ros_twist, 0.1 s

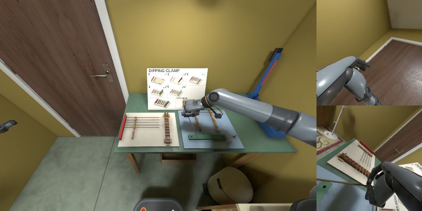R 578 -180 107, 13 6 -99, 16 98 8, 0, tips 17 39 108, 24 51 109, 6 44 65, -13 41 58. L 340 483 393, 99 -10 10, -8 -97 -24, 96, tips 17 13 122, 29 -106 123, 6 -107 125, -18 -107 121. Base. Head 0 46. Camera 156 0 648, 69 0 -73, 0 -100 0

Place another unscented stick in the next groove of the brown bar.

right_twist: {linear: {x: -0.052, y: 0.118, z: 0.004}, angular: {x: 0.37, y: 0.02, z: -0.96}}
right_gripper: {position: 0.000}
right_thumb: {thumb_x: 0.000, thumb_y: 0.000, thumb_z: 0.000}
right_index: {index_x: 0.000, index_y: 0.000, index_z: 0.000}
right_middle: {middle_x: 0.000, middle_y: 0.000, middle_z: 0.000}
right_ring: {ring_x: 0.000, ring_y: 0.000, ring_z: 0.000}
left_twist: {linear: {x: 0.000, y: 0.000, z: 0.000}, angular: {x: 0.00, y: 0.00, z: 0.00}}
left_gripper: {position: 0.096}
left_thumb: {thumb_x: 0.000, thumb_y: 0.000, thumb_z: 0.000}
left_index: {index_x: 0.000, index_y: 0.000, index_z: 0.000}
left_middle: {middle_x: 0.000, middle_y: 0.000, middle_z: 0.000}
left_ring: {ring_x: 0.000, ring_y: 0.000, ring_z: 0.000}
cmd_vel: {linear: {x: 0.000, y: 0.000}, angular: {z: 0.00}}
head: {pan: 0.00, tilt: 0.00}
